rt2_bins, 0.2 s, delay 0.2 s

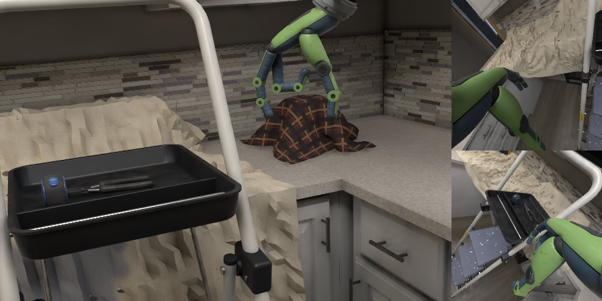R 451 -548 1214, -3 4 -100, 99 -10 -4, 57, tips 15 -9 144, 15 93 144, 6 33 81. L 671 -6 1215, 0 0 -100, -100 0 0, 118, tips 15 27 141, 23 -110 144, 6 -110 144. Camera 241 217 1359, 39 -89 -25, -92 -39 -6

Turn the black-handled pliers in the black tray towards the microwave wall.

0 167 128 119 131 130 112 133 128 124 126 128 133 128 128 128 129 128 128 128 128 128 128 0 128 128 128 128 128 128 128 128 128
